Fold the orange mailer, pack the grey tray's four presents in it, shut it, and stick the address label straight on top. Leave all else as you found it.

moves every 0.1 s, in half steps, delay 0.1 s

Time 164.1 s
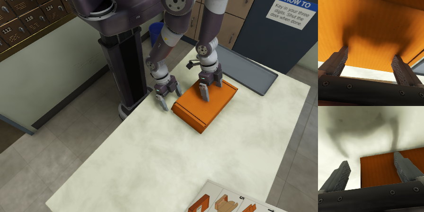C560 R517677353535589469567499574094e514559365 L560661357529592473567501574094e538541387

R516500484
hold
hold
R509500493
R507496495 L497516508
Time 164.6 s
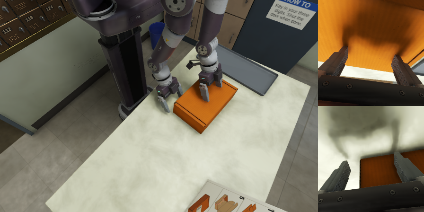C560 R518678352534589469567500574094e514559364 L560661357529592473567501574094e538541387

R494480501502504502500 L498494514500500502500
R479464509507504505500 L499466520500502500500
R466456517509502509500 L503440520496502499500
R462456521507502509500 L501436522496502497500
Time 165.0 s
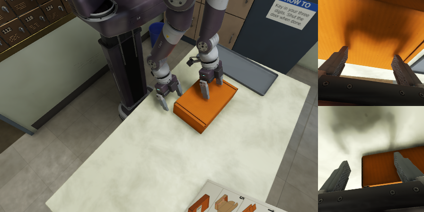C560 R515671353531591473568499573094e514552364 L560654359529592472568501573094e538534390

R476472515 L500460516
R491490507502500502500
hold
R500500498500500502500 L500500500
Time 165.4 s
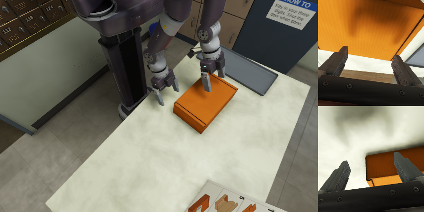C560 R512668355528592475568499573094e513548364 L560649361530591471569501573094e538530392

hold
hold
R499500504
R500500502
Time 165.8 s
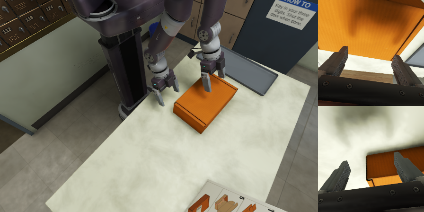C560 R512668355528593474568500573094e514548364 L560649361530591471568501573094e538529392

B498498504
B493490514
B486479529
B480469544
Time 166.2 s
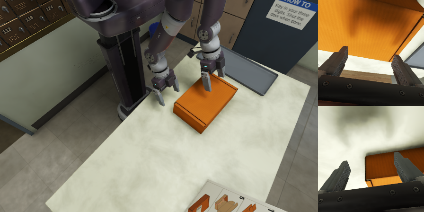C560 R512668356528593475565500576094e511548365 L560650364530591472565501576094e535529393

B474460557
B470453566
B468449571
B469449572
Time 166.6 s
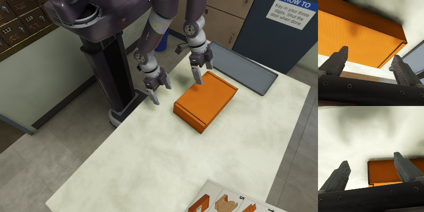C560 R502668358533593481550500587094e501548367 L547649375536591479550501587094e519529399

B470451570
B472455564
B475462554
B481471542
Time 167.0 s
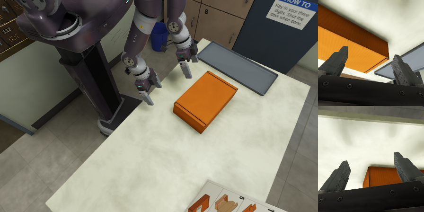C560 R494668358536593488533500594094e491548367 L535649383539591486533501594094e503530403

B488481527
hold
hold
hold
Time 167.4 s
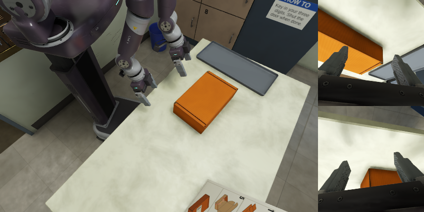C560 R492668358536593490528500596094e489548367 L532649385540591488528501596094e499530403

hold
hold
hold
hold
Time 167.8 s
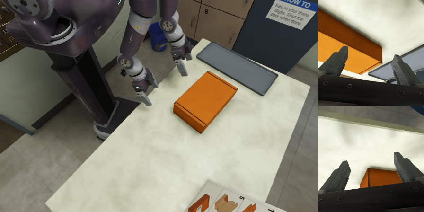C560 R492668358536593490528500596094e489548367 L532649385540591488528501596094e499529403

hold
hold
hold
hold
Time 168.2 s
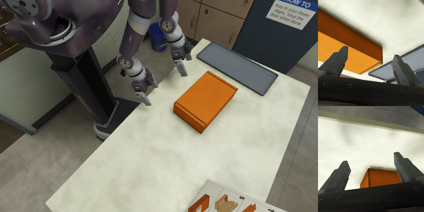C560 R492668358536593490528500596094e489548367 L532649385539591488528501596094e499530403

R496482458490494499500 L509492491497514496491
R494466414480486499500 L522488483495530495482
R494462396478484499500 L527486478493536495500
R494462394476484499500 L527486476493536495491
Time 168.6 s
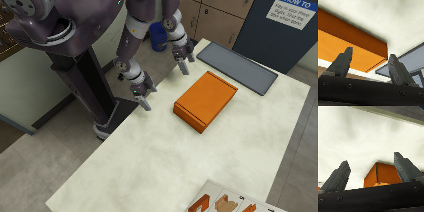C560 R491663344538591483520510597094e489544353 L536648382539589478544502590076e500529406

R494460394474484500500 L527484478493536493500
R492460396474484500500 L526486480493536493491
R488462397474484500500 L524486481493536495500
R484466395474484500500 L524486481493536495491
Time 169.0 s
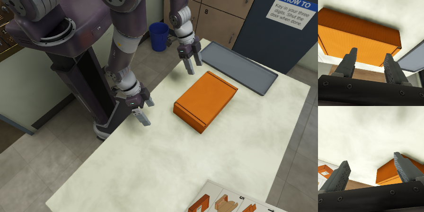C560 R490655322541587472508527596094e482537331 L542645378535587464567503575058e504530411

R478470394471482498500 L525484478493536493500
R472474395471482498500 L525484478493538493491
R470476395470482500500 L524484481493538495500
R468476397470482500500 L522486483493536495491
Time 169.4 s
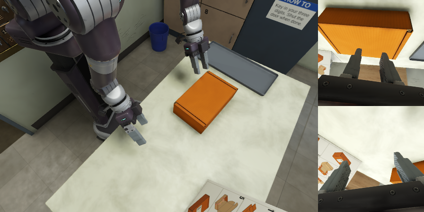C560 R484649299546580461496546589094e468535312 L548642373528583452584503554040e510530414

R466476400471482498500 L522486483493536493500
R462476400471482498500 L522486483493536493491
R461478402469480498500 L522486481495536493500
R459480405469480498500 L520486483495534495500
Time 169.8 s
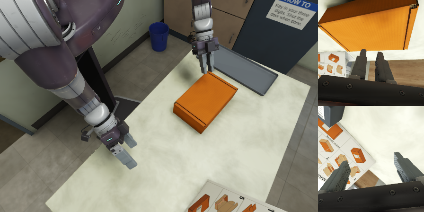C560 R476645277553570452484563576094e449535298 L553639369518580443595500530022e515532417

R455484407470480500500 L513490492496522497500
R452486412470482500485
R446492416469482498500
R439498421469480498471
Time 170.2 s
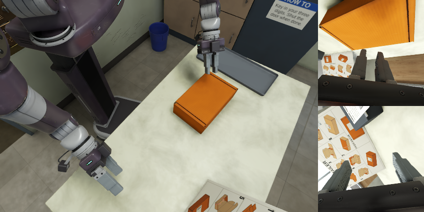C560 R466643258561559446475578557079e431540291 L555638367513579440598499521022e517533418

R432506426470480500500
R426512431472480500481
R424514433471480498500
R429512437471482498500
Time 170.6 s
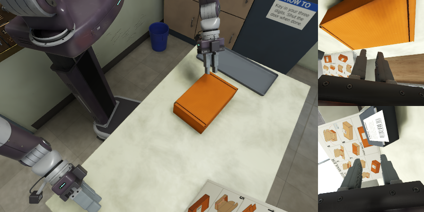C560 R451645242570546445468588534040e412550288 L555638367514579440598499521022e517533418

R455506464482490500500
R483500490
hold
hold
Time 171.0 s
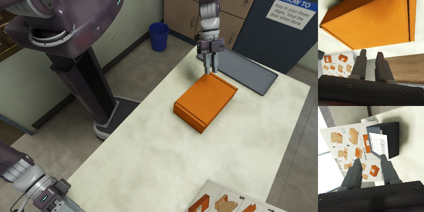C560 R445646238572542445466591525040e407555287 L555638367514579440598499521022e517533418

R500498502500500500500
hold
hold
hold
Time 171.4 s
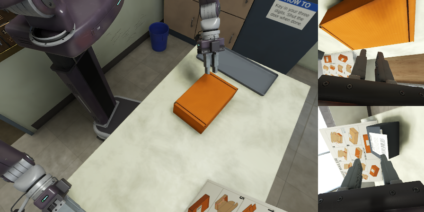C560 R445647237572542445466591525040e407555287 L555638367514579440598499521022e517533418

L498498502
hold
hold
hold
R504524499492500489495
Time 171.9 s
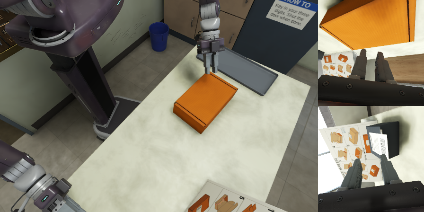C560 R445647238572542445466591525040e407555287 L555638367514579440598499521022e517533418

R508550497483500480491
R508562497481502476500
R508558497481502476500
R513548494483502480500
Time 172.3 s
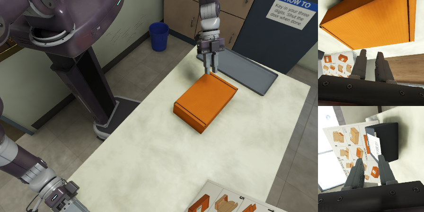C560 R447658236577524441481597514031e407579290 L555638367514579440598499521022e517533418

R519534489488502483500
R524518485493502491500
R524506485496502497500
R524500483
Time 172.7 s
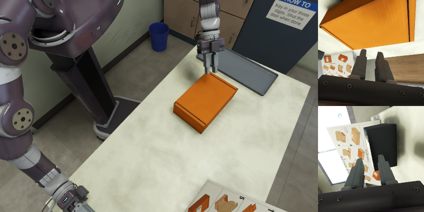C560 R452663233578514440488599508031e411591293 L555638367514579440598499521022e517533418

R520498485
R513496492
hold
hold
